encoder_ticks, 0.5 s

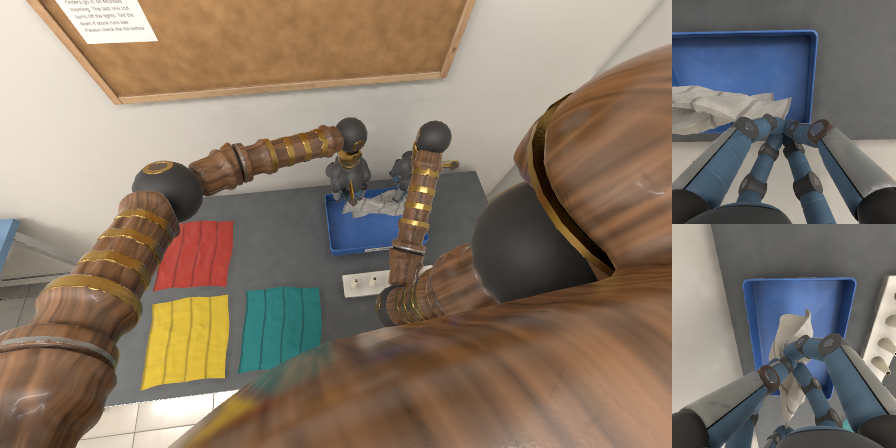R joints -79 7 118 120 -5 -110 -154, 449 -481 1031, 10 -4 -99, -39 92 -8, 0, tips 0 11 173, 14 -1 172, 0 30 176, -14 1 171. L joints -14 65 -95 70 67 -77 21, 522 -297 1032, 1 0 -100, -39 92 -1, 0, tips 0 9 179, 11 1 179, 1 -10 181, -8 -1 183. Torso joints 638. Base. Head -28 64. Camera 91 -33 1861, 38 -20 -90, -46 -89 0
1148,2129,3386,3409,1996,796,297,0,0,11,173,14,-1,172,0,30,176,-14,1,171,1891,2788,963,2848,2813,1174,2288,0,0,9,179,11,1,179,1,-10,181,-8,-1,183,638,0,0,2048,1735,2777

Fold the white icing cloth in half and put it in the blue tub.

1069,2263,3465,3506,1906,839,238,0,0,19,167,1,0,164,0,10,165,-5,0,165,1992,2793,939,2981,2801,1140,2320,0,0,-13,165,-19,0,158,0,24,157,31,0,157,638,0,0,2048,1735,2777
